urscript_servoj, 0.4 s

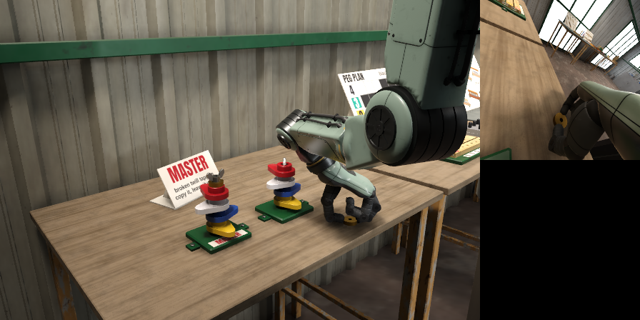R joints 8 -1 84 -34 -98 114, 390 -168 -2, -1 -1 -100, -53 -85 1, 12, tips 23 35 128, 23 79 130, 8 53 78, -13 49 70. Torso joints 820. Base. Camera -238 414 427, 86 -42 -31, -44 -90 -3
servoj([0.1394, -0.0177, 1.4600, -0.6021, -1.7174, 1.9811])
rq_move(228)
set_thumb([0.023, 0.035, 0.128])
set_index([0.023, 0.079, 0.130])
set_middle([0.008, 0.053, 0.078])
set_ring([-0.013, 0.049, 0.070])
set_torso([0.820])
set_base([0.000, 0.000, 0.0000])

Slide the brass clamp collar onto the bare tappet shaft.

servoj([0.0613, -0.0414, 1.6654, -0.6453, -1.7909, 1.7702])
rq_move(255)
set_thumb([0.023, 0.044, 0.125])
set_index([0.025, 0.069, 0.126])
set_middle([0.008, 0.054, 0.076])
set_ring([-0.013, 0.051, 0.067])
set_base([0.000, 0.000, -0.0002])
